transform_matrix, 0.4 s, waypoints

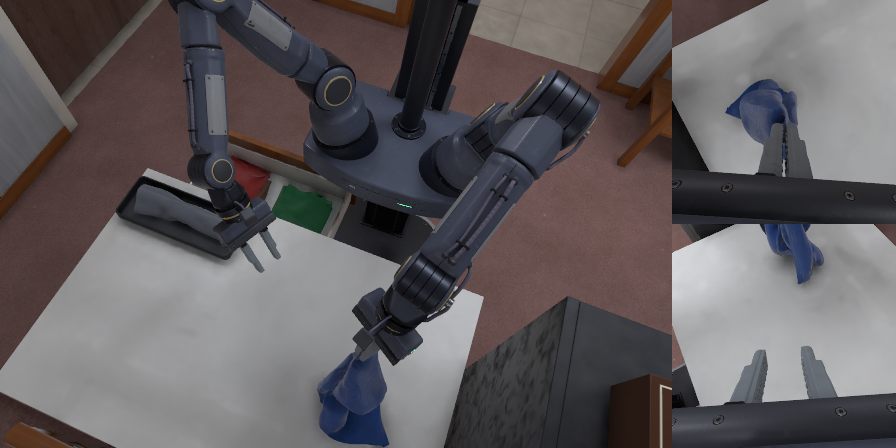R 470 -168 1023, 27 55 -79, 90 -44 0, 34. L 592 82 1097, 31 -20 -93, -55 -84 0, 3. Base. Camera 809 70 1940, -45 -13 -88, -36 93 5
right matrix: 0.343 0.900 0.268 0.470 0.711 -0.435 0.552 -0.168 0.613 0.001 -0.790 1.023; gripper: 0.034
left matrix: 0.778 -0.549 0.306 0.592 -0.511 -0.836 -0.198 0.082 0.365 -0.002 -0.931 1.097; gripper: 0.003
base: 0.000 0.000 0.000

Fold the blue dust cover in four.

right matrix: 0.249 0.943 0.222 0.458 0.707 -0.334 0.623 -0.187 0.661 0.002 -0.750 1.038
left matrix: 0.734 -0.643 0.220 0.558 -0.616 -0.766 -0.182 0.072 0.286 -0.002 -0.958 1.164; gripper: 0.005
